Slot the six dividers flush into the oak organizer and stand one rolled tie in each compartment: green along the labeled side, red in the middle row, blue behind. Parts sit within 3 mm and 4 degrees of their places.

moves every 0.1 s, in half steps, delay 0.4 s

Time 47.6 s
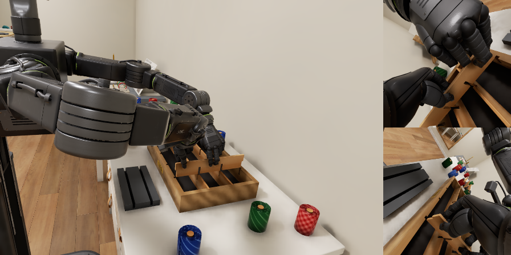C521 R504595416524597510463500593000t513531604i520543605m506543605r492533549l482533545e471530329 L526596425524597509466500594000t513466604i520454605m505454605r491464547l482465542e454544491

L497506503500500500500
Rr500501499l500501499 L496502501
hold
hold
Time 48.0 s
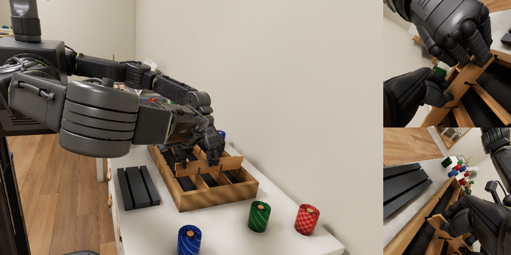C521 R504596417522597509464500593000t513531604i520543605m506543605r492534548l482534544e472530330 L527597425522597508467500594000t513466604i520454605m505454605r491464547l482465542e454545491

hold
R494514502503502500500 L494514502504500502500
R493528503507502502500 L493528503508502504500
R493530503r500501500 L493530503
R497520503 L497520503
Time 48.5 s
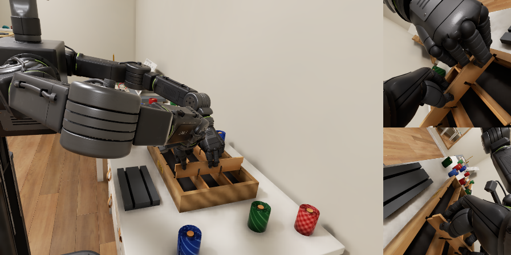C521 R504597417522597509464500593000t513531604i520543605m506543605r492535547l482535543e472530330 L526598425523597508467500594000t513466604i520454605m505454605r491464547l482465542e453546491

R497512503 L497512503
R498506501 L497508503
R499504498500500500500 L497506500
R499504496 L499504498
